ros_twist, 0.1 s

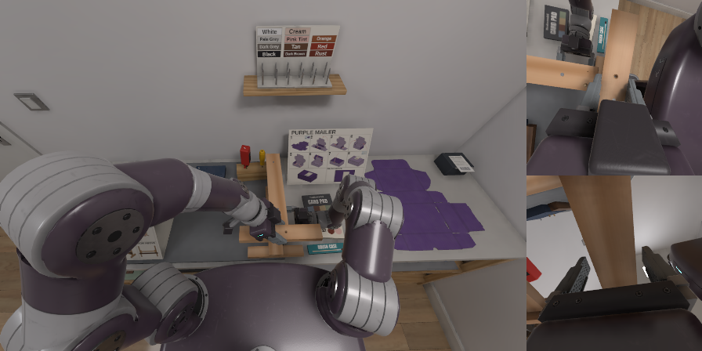R 358 -68 156, -1 100 -1, -100 -1 6, 94. L 237 -56 354, -4 -53 -85, -100 -1 5, 44. Base. Head -1 53. Camera 16 -2 922, 60 -1 -80, -2 -100 0

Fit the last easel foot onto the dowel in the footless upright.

right_twist: {linear: {x: 0.004, y: 0.029, z: 0.002}, angular: {x: 0.00, y: 0.00, z: 0.00}}
right_gripper: {position: 0.094}
left_twist: {linear: {x: 0.000, y: 0.000, z: 0.000}, angular: {x: 0.00, y: 0.00, z: 0.00}}
left_gripper: {position: 0.034}
cmd_vel: {linear: {x: 0.000, y: 0.000}, angular: {z: 0.00}}
head: {pan: 0.00, tilt: 0.00}
